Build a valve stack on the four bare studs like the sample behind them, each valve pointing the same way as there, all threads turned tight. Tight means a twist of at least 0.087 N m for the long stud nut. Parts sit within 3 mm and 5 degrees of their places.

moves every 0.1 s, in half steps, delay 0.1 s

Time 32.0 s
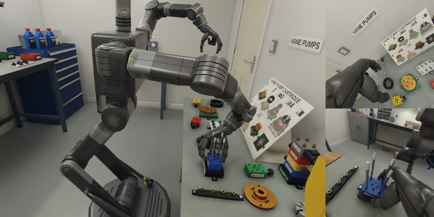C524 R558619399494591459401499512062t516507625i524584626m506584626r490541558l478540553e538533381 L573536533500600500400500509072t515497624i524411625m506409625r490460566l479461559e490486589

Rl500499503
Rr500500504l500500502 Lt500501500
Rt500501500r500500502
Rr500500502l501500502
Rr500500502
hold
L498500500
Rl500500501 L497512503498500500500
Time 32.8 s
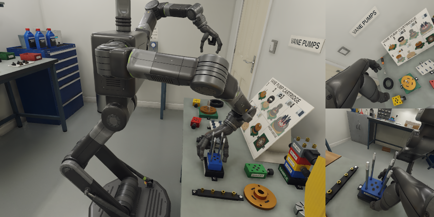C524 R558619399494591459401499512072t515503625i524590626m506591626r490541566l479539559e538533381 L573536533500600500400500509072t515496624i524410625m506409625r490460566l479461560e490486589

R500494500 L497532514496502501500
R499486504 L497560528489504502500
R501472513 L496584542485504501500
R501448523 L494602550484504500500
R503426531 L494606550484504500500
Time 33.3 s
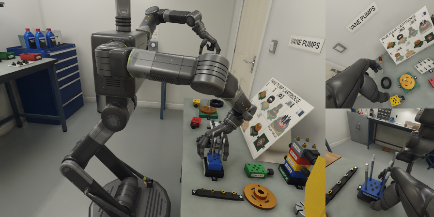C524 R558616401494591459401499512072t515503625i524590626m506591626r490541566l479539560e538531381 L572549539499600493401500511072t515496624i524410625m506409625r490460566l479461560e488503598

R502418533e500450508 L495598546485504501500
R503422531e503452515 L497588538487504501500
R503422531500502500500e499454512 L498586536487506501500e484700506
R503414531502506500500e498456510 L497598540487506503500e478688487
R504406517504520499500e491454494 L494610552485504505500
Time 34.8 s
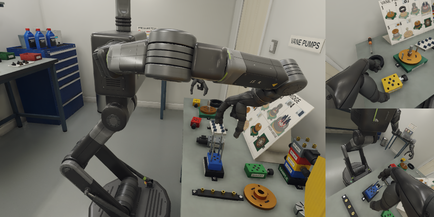C524 R559574379483598497480500598072t515503625i524590626m506591626r490541566l479539560e499518340 L571614568492591460402500522072t515496624i524410625m506409625r490460566l479461560e474573594

R493476402498594481500 L500498500
R493476410496588483500
R494478421495578485500
R496482437495562488500
R498488456496544493500
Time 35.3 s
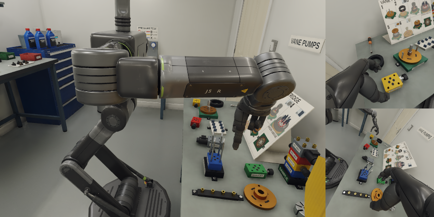C524 R558569357497600502550499586072t515503625i524590626m506591626r490541566l479539560e472524331 L570614568492591460402501522072t515496624i524410625m506409625r490460566l479461560e474573594

R500494475497526497500
hold
R503498497498502500500
R502498500
hold
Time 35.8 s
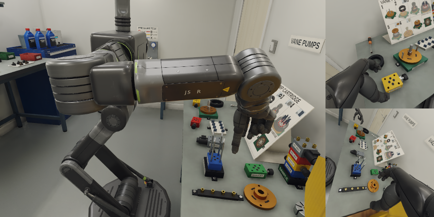C524 R558567353500600501563500577072t515503625i524590626m506591626r490541566l479539560e469526330 L570614568492591460402501522072t515496624i524410625m506409625r490460566l479461560e474573594

hold
hold
R501500502
R503502503
hold
hold
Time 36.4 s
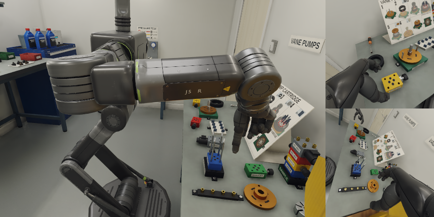C524 R558568353500600500563500578072t515503625i524590626m506591626r490541566l479539560e469525330 L570614568492591460402501522072t515496624i524410625m506409625r490460566l479461560e474573594

hold
L499508496500500502500t500497500i500502500m500502500
L498520491t500495500i500505500m500505500
L497534487t500498500i500501500m500501500
L496544483t500497500i500502500m500502500r500500498l500500498
L496544483i500502500m501502500r500500499l500500499
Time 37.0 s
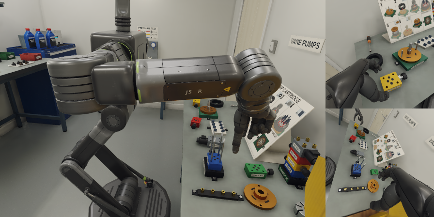C524 R558568353500600500563500578072t515503625i524590626m506591626r490541566l479539560e469525330 L570618566491591460402500522066t515493624i524413625m506412625r490460566l479461560e474576592

L495538485t500497500
L498526489t500497500i500502500m500502500r500500499l501500499
L500516492t499500500i500501500r500500501l501500501
L501506496t500501500i500499500
Li500499500
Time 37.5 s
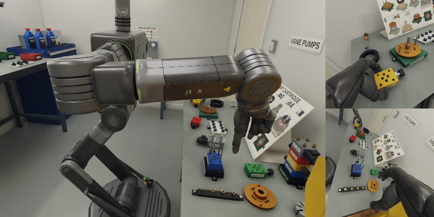C524 R558568353500600500563500578072t515503625i524590626m506591626r490541566l479539560e469525330 L569626563491591460402500522060t515490624i524415625m506415625r490460565l479461559e473579590

Lt500501500
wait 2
Lt500495500i500505500m500505500
hold
Lt500495500i500505500m500505500
Lt500496500i500505500m500505500
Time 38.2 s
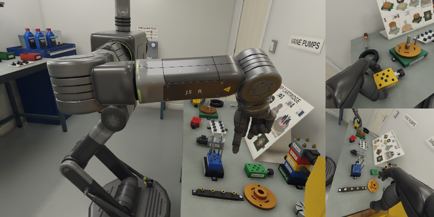C524 R558568353500600500563500578072t515503625i524590626m506591626r490541566l479539560e469525330 L569626563491591460402500522053t515487624i524419625m506420625r490460566l479461560e473579590

Lt500496500i500505500m500505500
Lt500496500i500505500m500505500
Lt500501500i500505500m500505500
Lt500499500i500501500m500501500
Lt500487498i499505499m500505498r500500499l500500499
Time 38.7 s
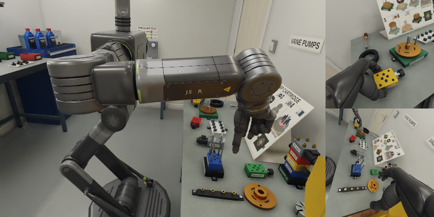C524 R558568353500600500563500578072t515503625i524590626m506591626r490541566l479539560e469525330 L569626563491591460402500522046t515486625i524425625m506425626r490460566l479461560e473579590

Lt501474495i499510498m500510497r500500497l500500497
Lt502467491i499514497m500514495
Lt503469492r500500497l501500497
Lt503468491i498516496m499517495r500500497l501499498
Ll501499498
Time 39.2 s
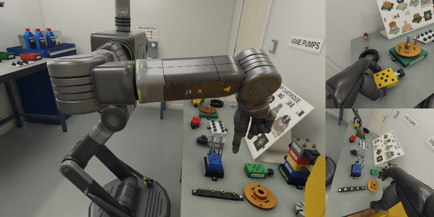C524 R558568353500600500563500578072t515503625i524590626m506591626r490541566l479539560e469525330 L569626563491591460402500522042t515482624i524425625m506425625r490460562l479460556e473579590

Lr500500497l500500498
hold
Li499516497m500516495r500499497l500500498
hold
hold
L500488500r499499498l500499498
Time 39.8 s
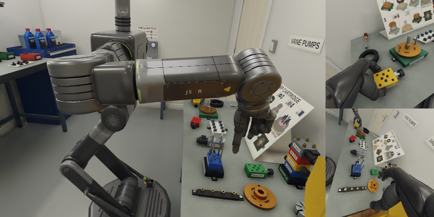C524 R558568353500600500563500578072t515503625i524590626m506591626r490541566l479539560e469525330 L569626563491591460402500522042t515482624i524426625m506425625r490459558l479460553e473579590

L500472500
L497444497
L492422492r500498499l500499499
L470412472
L450420449
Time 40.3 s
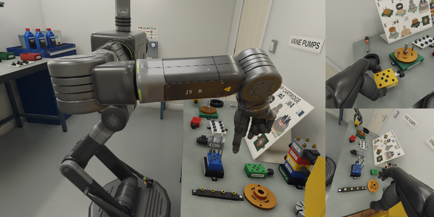C524 R558568353500600500563500578072t515503625i524590626m506591626r490541566l479539560e469525330 L567613561491591460402500522042t515482624i524426625m506425625r490457556l478458551e471573593

L444430425
L453436413
L468442402
L480450394
L493458389
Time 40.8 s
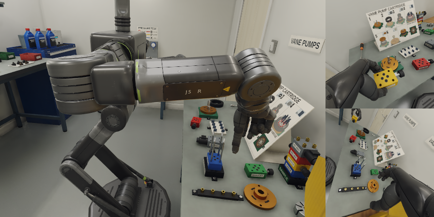C524 R558568353500600500563500578072t515503625i524590626m506591626r490541566l479539560e469525330 L557599540491592461402500522042t515482624i524426625m506425625r490457556l478458551e467570595

L500462387498498501500
L508466389
R502498500 L511468385e597522480
L515470386e606552453
L515470384
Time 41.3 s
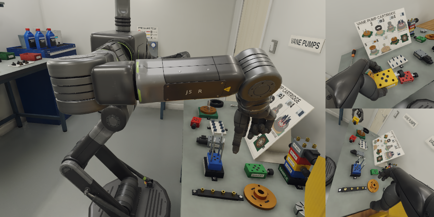C524 R558568353500600500563500578072t515503625i524590626m506591626r490541566l479539560e469525330 L558591513491591460402499521042t515482624i524426625m506425625r490457556l478458551e487573592

L515470384
L513472386
L513472386
L512472388500502500500
L511474385
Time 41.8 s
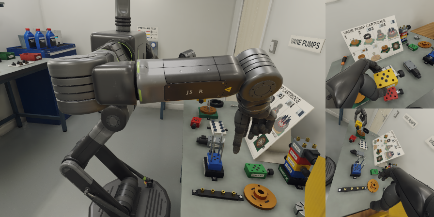C524 R558568353500600500563500578072t515503625i524590626m506591626r490541566l479539560e469525330 L561586485491591460402499521042t515482624i524426625m506425625r490457556l478458551e513585570

L511478385
L509482385498498500500
L506486386
L504488386498496500500
L504490386498494500500t504468491
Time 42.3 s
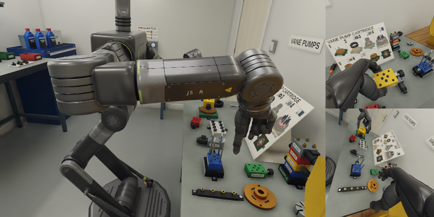C524 R558568353500600500563500578072t515503625i524590626m506591626r490541566l479539560e469525330 L563582457491591460402499520042t515482624i524426625m506425625r490457556l478458551e530587542

L503492385498494500500e549470405
L503494385500494500500e557444423
L504494386500492500500e560428428
L504494388498492500500e541444415
L504496398498492500500e519466412
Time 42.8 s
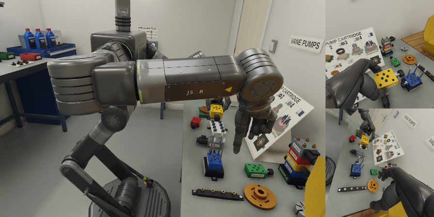C524 R559568353500600500563500578072t515503625i524590626m506591626r490541566l479539560e469525330 L564582428493591460401499514042t515483624i524426625m506425625r490457556l478458551e541576521

L500496412498494500500e505480417
L500494438e504480441
L499496463498496500500e506482466
L501494488
L499496498
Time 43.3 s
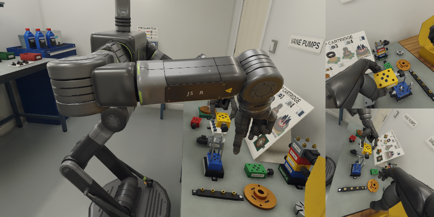C524 R559568353500600500563500578072t515503625i524590626m506591626r490541566l479539560e469525330 L565582414495591460401499510042t515483624i524426625m506426625r490457556l478458551e543571509

hold
hold
Le504492501
hold
Le507488504
